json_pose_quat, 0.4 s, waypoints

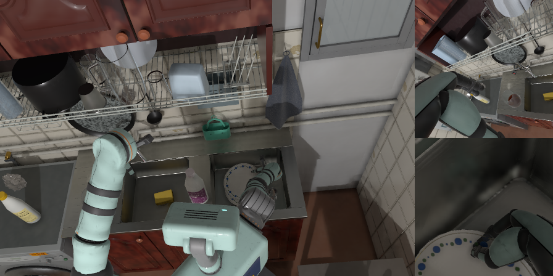R 328 -581 783, 75 40 -52, -12 -70 -71, 0, tips 14 34 103, 17 44 106, 3 44 103. L 281 -9 1706, 0 0 -100, -100 0 0, 81, tips 13 10 103, 18 -89 104, 3 -89 105. Camera -302 108 2485, 47 -33 -82, -72 -68 -14
{"right": {"position": [0.328, -0.581, 0.783], "rotation": [0.328, -0.847, 0.211, -0.361], "gripper": 0.000, "thumb": [0.014, 0.034, 0.103], "index": [0.017, 0.044, 0.106], "middle": [0.003, 0.044, 0.103]}, "left": {"position": [0.281, -0.009, 1.706], "rotation": [0.000, 0.707, -0.707, -0.001], "gripper": 0.081, "thumb": [0.013, 0.010, 0.103], "index": [0.018, -0.089, 0.104], "middle": [0.003, -0.089, 0.105]}}

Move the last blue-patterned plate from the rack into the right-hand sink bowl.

{"right": {"position": [0.327, -0.583, 0.789], "rotation": [0.312, -0.855, 0.207, -0.360], "gripper": 0.002, "thumb": [0.014, 0.031, 0.103], "index": [0.018, 0.050, 0.106], "middle": [0.003, 0.048, 0.103]}, "left": {"rotation": [0.000, 0.707, -0.707, 0.000]}}
